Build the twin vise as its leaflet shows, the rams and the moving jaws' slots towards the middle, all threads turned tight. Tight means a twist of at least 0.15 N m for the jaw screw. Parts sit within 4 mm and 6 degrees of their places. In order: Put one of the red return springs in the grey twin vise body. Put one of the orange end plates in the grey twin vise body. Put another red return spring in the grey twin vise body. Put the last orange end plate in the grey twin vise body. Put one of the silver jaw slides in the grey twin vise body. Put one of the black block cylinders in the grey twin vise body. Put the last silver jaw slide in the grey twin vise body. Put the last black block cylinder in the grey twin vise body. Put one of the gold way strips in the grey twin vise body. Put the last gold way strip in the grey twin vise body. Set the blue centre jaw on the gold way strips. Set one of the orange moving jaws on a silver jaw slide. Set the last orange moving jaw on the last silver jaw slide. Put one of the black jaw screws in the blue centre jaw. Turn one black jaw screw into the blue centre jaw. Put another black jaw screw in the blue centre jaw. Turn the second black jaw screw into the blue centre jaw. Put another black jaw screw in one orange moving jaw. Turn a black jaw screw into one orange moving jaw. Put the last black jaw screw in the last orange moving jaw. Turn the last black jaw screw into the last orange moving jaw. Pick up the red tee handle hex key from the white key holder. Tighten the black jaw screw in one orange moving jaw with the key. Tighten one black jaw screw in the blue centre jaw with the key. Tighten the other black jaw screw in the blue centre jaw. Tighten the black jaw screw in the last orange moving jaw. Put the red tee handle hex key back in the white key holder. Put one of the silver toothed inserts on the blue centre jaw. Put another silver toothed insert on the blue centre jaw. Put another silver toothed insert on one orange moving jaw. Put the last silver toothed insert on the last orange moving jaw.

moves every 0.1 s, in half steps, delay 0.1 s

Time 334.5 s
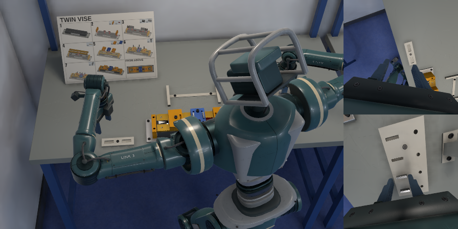C549 R609844579499600501494499600039e674777542 L428814507500600500542500591061e427774435

R501516502
R500514500
R500510500
R500506500
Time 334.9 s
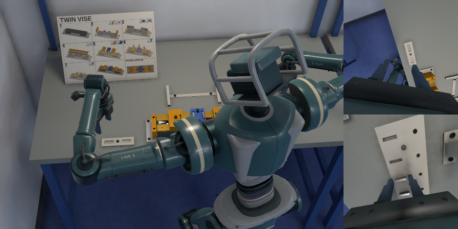C549 R609847579499600501494499600039e673777542 L428814507500600500542500591061e427774435

hold
hold
hold
R500500500500500500480
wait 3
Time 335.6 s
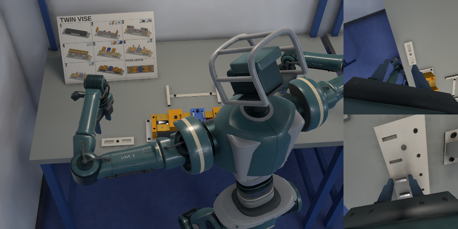C549 R609847579499600501494499600036e673778542 L428814507500600500542500591061e427774435

hold
hold
hold
hold
R500484500
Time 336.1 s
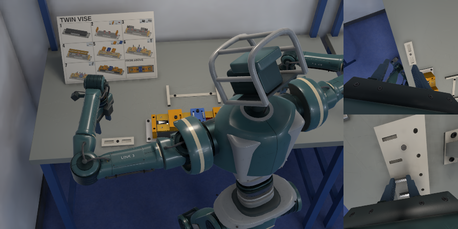C549 R609847579499600501494499600029e673778542 L428814507500600500542500591061e427774435

R500458500
R490432494
R472412487
R448414475e477474531
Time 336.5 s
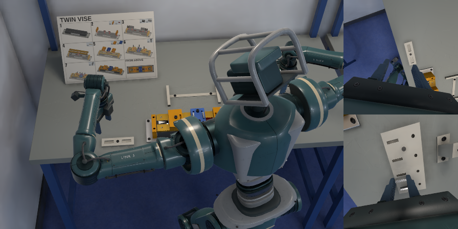C549 R606834578499600502494498600029e673776542 L428814507500600500542500591061e427774435

R423434461e461464554
R408458450e442462570
R400476446e431462575
R398488445498498501500e415456575
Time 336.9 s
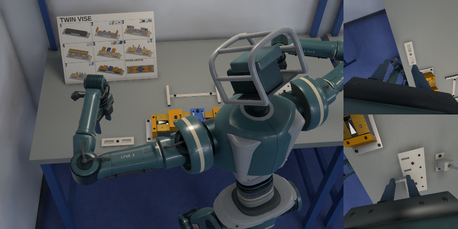C549 R587823568500600502494498600029e662768556 L428814507500600500542500591061e427773435

R398496445
R396498443
R396500443
R394500444
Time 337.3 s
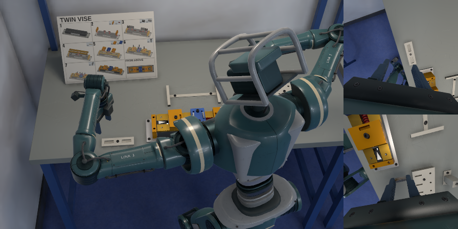C549 R565822555501600501493499600029e638760571 L428814507500600500542500591061e427774435

R394500444e367474536
R396506445e368482523
R400514446e371492512
R418526456e393504504
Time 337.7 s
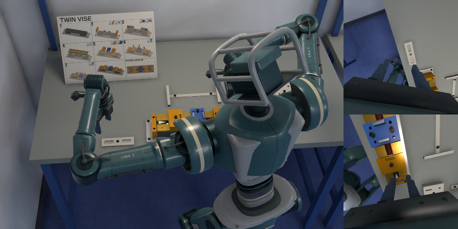C549 R543824543501600501493499600029e609756577 L428814507500600500542500591061e427774435

R445538473499500502500e430516500
R474538488
R491522496
R498508501
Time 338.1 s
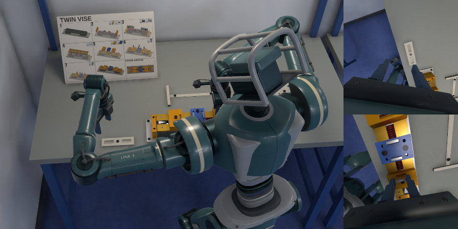C549 R536830539500600500493500600029e599759577 L428814507500600500542500591061e427774435

hold
hold
R500500500
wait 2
R499502502
R499506502499500502500
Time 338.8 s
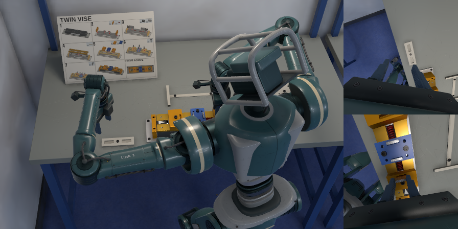C549 R535831540500600500493500600029e599760577 L428814507500600500542500591061e427774435

R500510500
R500512500
R500512500
R500510500
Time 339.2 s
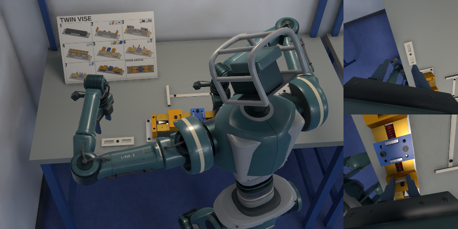C549 R535833540499600500493500600029e599761577 L428814507500600500542500591061e427774435

R500510500
R500512500
hold
R500500500
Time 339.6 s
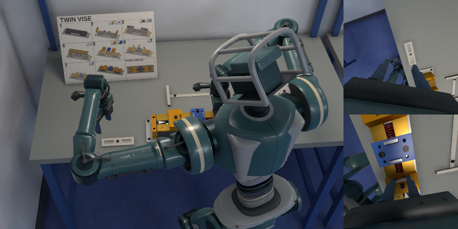C549 R535835540499600500493500600029e599762577 L428814507500600500542500591061e427774435

hold
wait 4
R500500500500500500510
hold
hold
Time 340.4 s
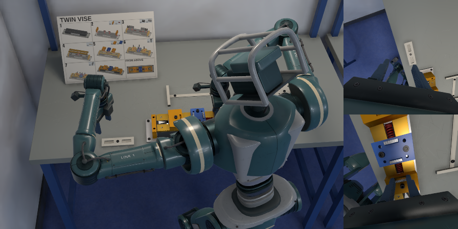C549 R535835540499600500493500600038e599762577 L428814507500600500542500591061e427774435

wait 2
R500498500
R500494500
R504476501
R512456505
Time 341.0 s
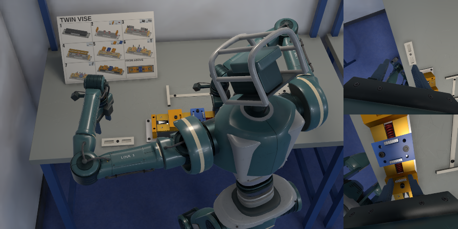C549 R535834540499600500493500600039e600761577 L428814507500600500542500591061e427774435

R543462520
R580484536
R602504547499500498500
R606512548
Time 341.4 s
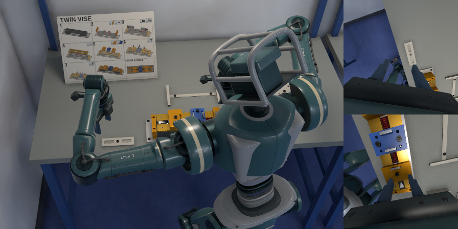C549 R548827545499600500493500600039e619760577 L428814507500600500542500591061e427774435

R606518546e634518468
R606518546
R606518548
R609518549
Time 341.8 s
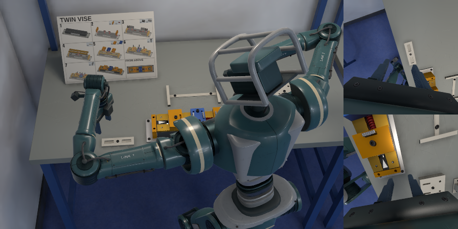C549 R571831556499600500493500600039e648766567 L428814507500600500542500591061e427774435

R608518547
R608520547501502498500
R607520550
R607518550
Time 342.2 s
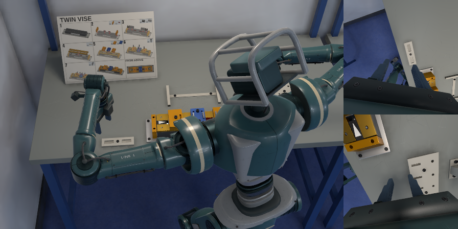C549 R591834565499600500494500600039e666772552 L428814507500600500542500591061e427774435

R606518548
R604520546
R583524538
R555528527
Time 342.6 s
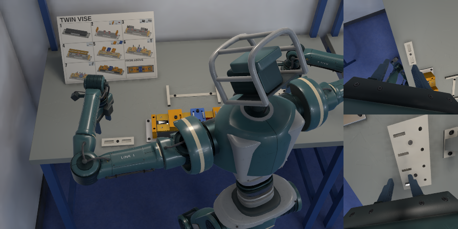C549 R616839576499600500494500600039e679779532 L428814507500600500542500591061e427774435

R529520515
R510508506499500498500
hold
hold
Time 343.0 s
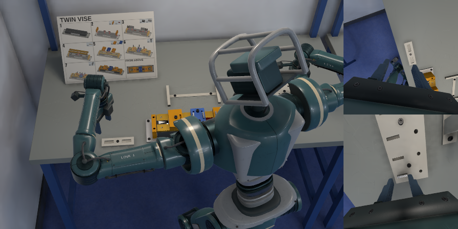C549 R622843579500600500494500600039e679779531 L428814507500600500542500591061e427774435

R497506505502500499500
R496514509
R498518507
R499516502
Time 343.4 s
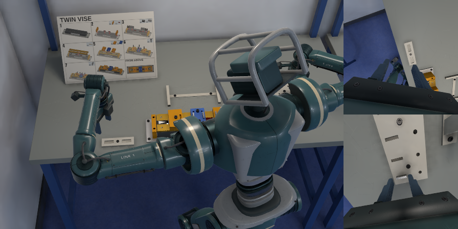C549 R621845580500600501494499600039e678779532 L428814507500600500542500591061e427774435

R500514500
R500510500
hold
hold
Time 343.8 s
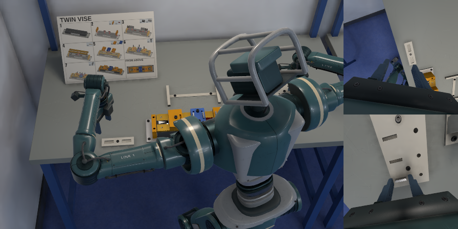C549 R621847580500600501494499600039e678779533 L428814507500600500542500591061e427774435

R500500500
hold
R500500500501500502480
hold
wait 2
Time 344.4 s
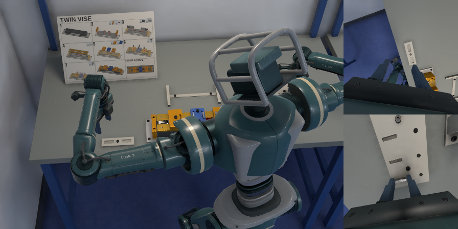C549 R621847580499600501494499600030e679779532 L428814507500600500542500591061e427774435

R500496500
R500472500
R496444499
R473426491
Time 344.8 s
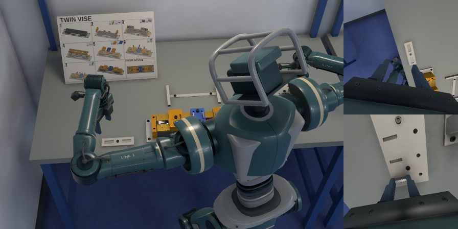C549 R621843580499600501494499600029e679779531 L428814508500600500542500591061e427774435

R445422482
R418440473
R399464465e458470576 Le500502500
R390484461e441462587
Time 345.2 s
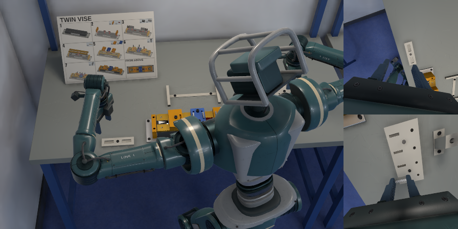C549 R608829575499600501494499600029e673775542 L428814507500600500542500591061e427774435

R388492460500500500500e429458590
R388498460e414460590
R388500460e401460585
R388502460
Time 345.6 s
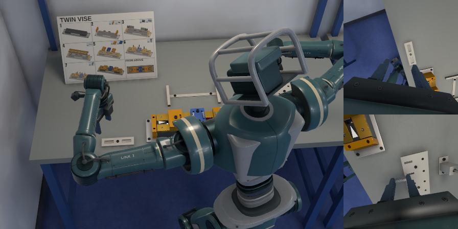C549 R583827567501600501494499600029e655766562 L428814507500600500542500591061e427775435

R386500461
R386500461
R386500461e367482544
R386500461e370482531
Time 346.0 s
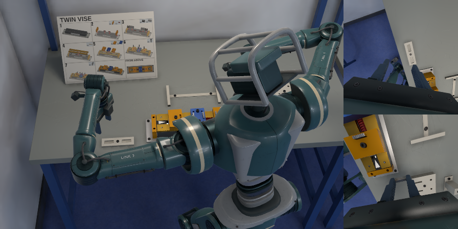C549 R559827558501600501494499600029e628760575 L428814507500600500542500591061e427775435

R386500462e370488519
R386500462e374494507
R386500461498498501500e375498497
R384500461
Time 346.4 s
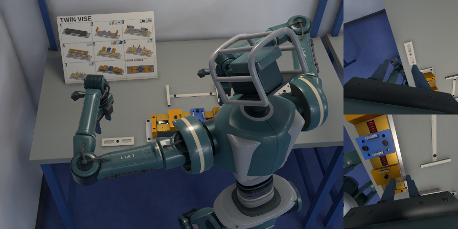C549 R535827549501600500494500600029e599758577 L428814507500600500542500591061e427775435

R384498463501500502500
R386500462
R393502465
R416512473
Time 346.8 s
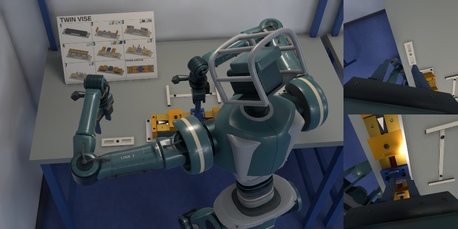C549 R513827542501600500493500600029e580759572 L428814507500600500542500591061e427775435

R443520482
R471518493
R489510499
hold
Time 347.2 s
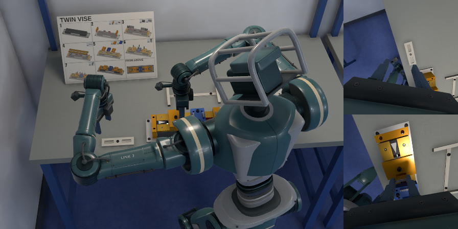C549 R500830537501600500493500600029e568763567 L428814507500600500542500591061e427775435

hold
hold
R501502502
R499504502500498500500
R499506502
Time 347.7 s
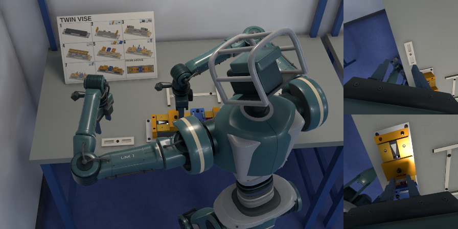C549 R500831537500600500493500600029e568763567 L428814507500600500542500591061e427775435

R500508500499498498500
R500510500
R500512500
R500512500
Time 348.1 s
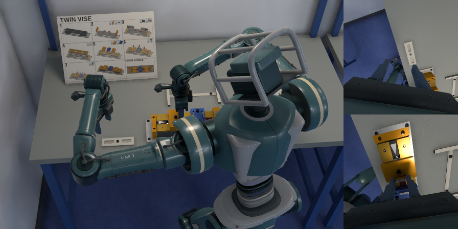C549 R500833537501600500492500600029e567764567 L428814507500600500542500591061e427775435

R500512500
R500510500
R501506502
hold
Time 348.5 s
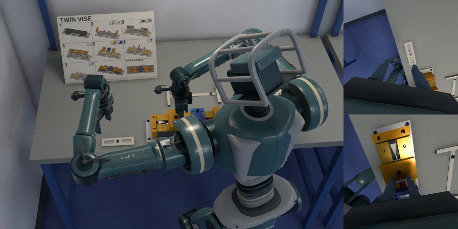C549 R500835537501600500492500600029e567765567 L428814507500600500542500591061e427775435

hold
R501502502500500500510
R501500502500500500506
R501498502
R500492500
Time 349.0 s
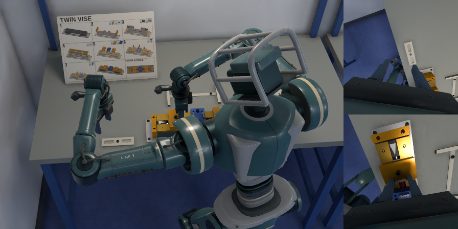C549 R500834538501600500492500600035e567765567 L428814507500600500542500591061e427775435

R504470501
R514448507
R549448522
R585462537
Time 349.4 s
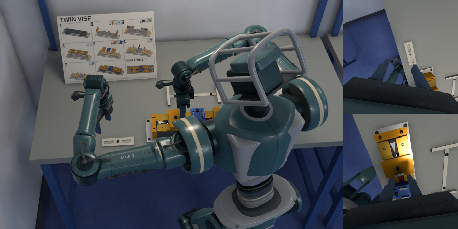C549 R505826539501600500492500600035e573760569 L428814507500600500542500591061e427775435

R604474546
R608480547e616482531
R610484547500500500500e620486521
R610484547e626494514
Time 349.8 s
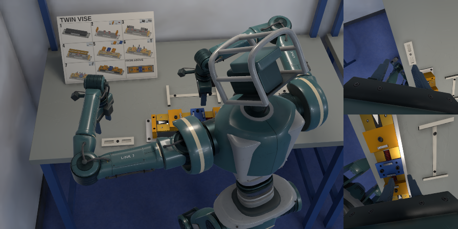C549 R528821550500600501492499600035e597757576 L428814507500600500542500591061e427775435

R610486547e628502505
R613486548e628504492
R611484549e628506482
R610484547e623510471
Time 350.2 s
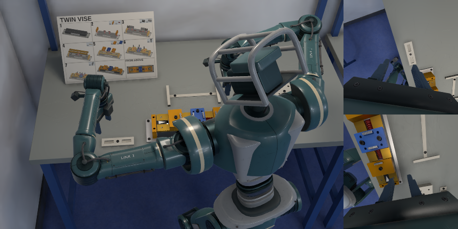C549 R551817560500600501492499600035e625757575 L428814507500600500542500591061e427775435

R611486549e622516461
R611486549e617522452
R608486547498500501500e607526444
R603488545
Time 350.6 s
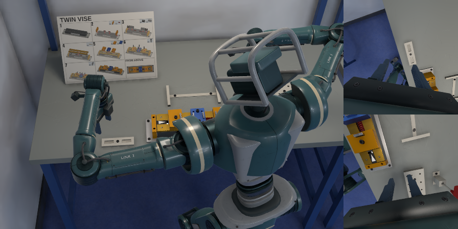C549 R575814570499600500492500600035e651762564 L428814507500600500542500591061e427775435

R584502535499500498500
R559512526
R528512513
R510504506
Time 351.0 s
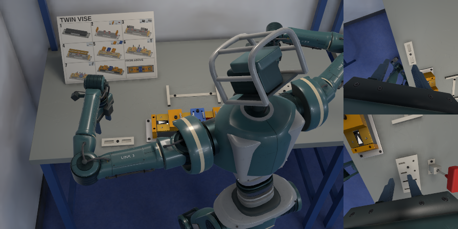C549 R588815576499600500492500600035e661767557 L428814507500600500542500591061e427775435

hold
R500500500
hold
hold
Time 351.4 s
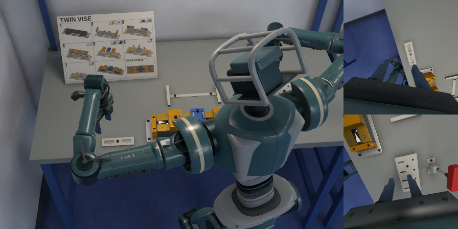C549 R588815576500600500492500600035e661767557 L428814507500600500542500591061e427775435

hold
hold
hold
hold
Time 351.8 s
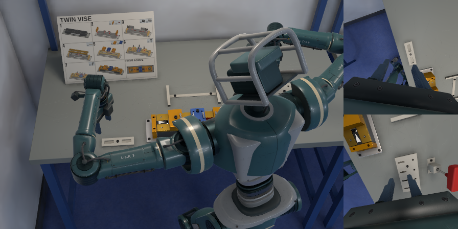C549 R588815576500600500492500600035e661767557 L428814507500600500542500591061e427775435

done
